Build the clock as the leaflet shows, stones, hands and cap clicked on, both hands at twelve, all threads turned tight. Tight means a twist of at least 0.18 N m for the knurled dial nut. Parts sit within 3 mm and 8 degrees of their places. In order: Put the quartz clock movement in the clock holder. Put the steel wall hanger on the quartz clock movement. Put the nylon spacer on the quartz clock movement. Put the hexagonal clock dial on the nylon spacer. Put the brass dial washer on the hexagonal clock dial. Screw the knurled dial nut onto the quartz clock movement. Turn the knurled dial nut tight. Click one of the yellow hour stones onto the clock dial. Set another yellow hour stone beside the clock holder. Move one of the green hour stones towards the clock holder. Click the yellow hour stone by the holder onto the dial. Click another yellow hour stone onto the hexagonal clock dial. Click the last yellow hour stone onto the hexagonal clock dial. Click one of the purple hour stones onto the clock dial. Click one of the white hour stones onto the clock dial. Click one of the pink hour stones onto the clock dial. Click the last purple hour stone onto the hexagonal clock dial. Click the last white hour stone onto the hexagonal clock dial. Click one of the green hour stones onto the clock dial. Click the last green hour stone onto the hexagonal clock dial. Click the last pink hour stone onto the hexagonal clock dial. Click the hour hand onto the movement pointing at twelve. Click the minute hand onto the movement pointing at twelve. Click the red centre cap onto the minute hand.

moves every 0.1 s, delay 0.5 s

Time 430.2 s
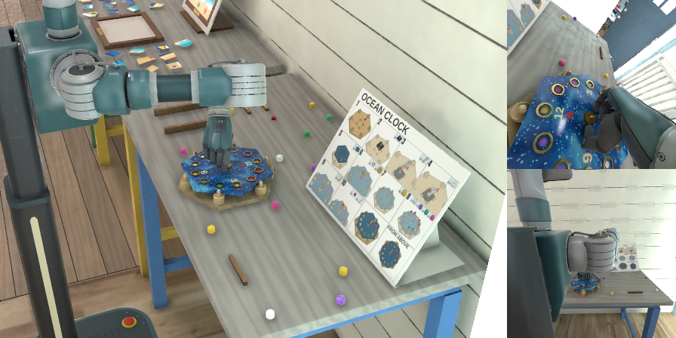C533 R477751636500600500499500400017t517524607i517570608m506543574r490540563l479539558e491669592

R498500501500500500500t500499499i500495500
Rt500497499i499500500
Rt500505497i501494497m500500499r500500499l500501499
R499500501t501513495i503487493m500500497r500500497l501500497
Rt502519492i504482490m500500497l501501497
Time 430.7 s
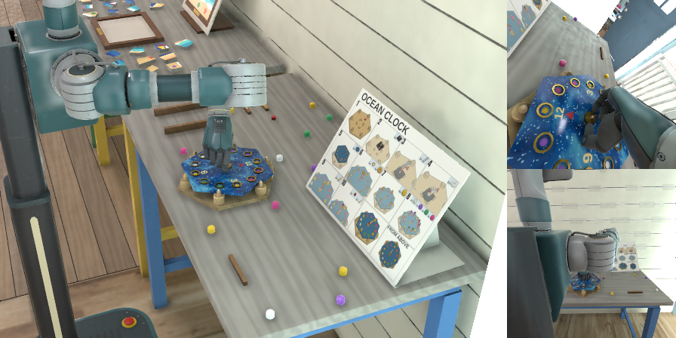C533 R478752636500600500499500400011t517528607i518565608m506543574r490540566l478539559e491667592

R499500501500506500500m500500497r500500497
R499501501500517500500t502519491i504481489m500500497r500500497l501501498
R499501501500526500500m500500497l500500498
R498502501500530500500i504480489m500500497r500500497l500500498
R498502501500524500500m500500497l500500498
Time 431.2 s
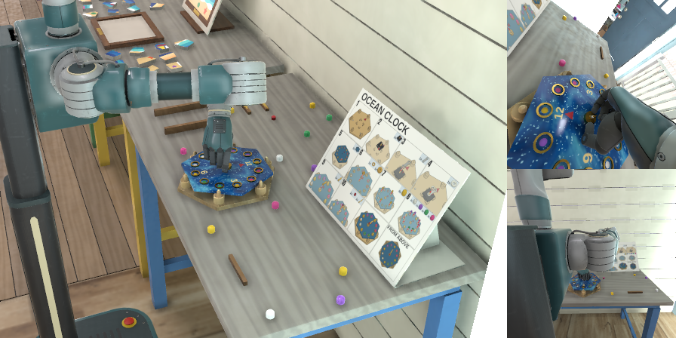C533 R477752636500600500499500400010t517529606i518564607m506543571r490540564l479539557e491668592

R497502501500514500500t508519491m500500497r500501497l500501498
hold
Rt510519490m500501498r500501498l500501498
hold
hold
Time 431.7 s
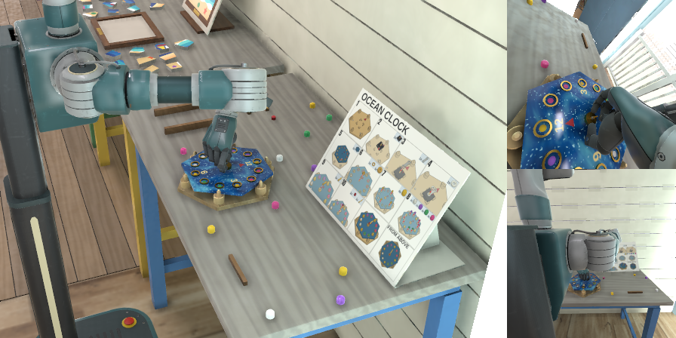C533 R478751636500600500463500407009t511530606i519564608m506543567r490540560l479540554e491671589

Rt511519490m500501499r500501499l500501499
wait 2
R498502501500513500500r499501499
R500502501500524500500
R501503501500531500500
R501503501500530500500e499506485
R502502499499520500500
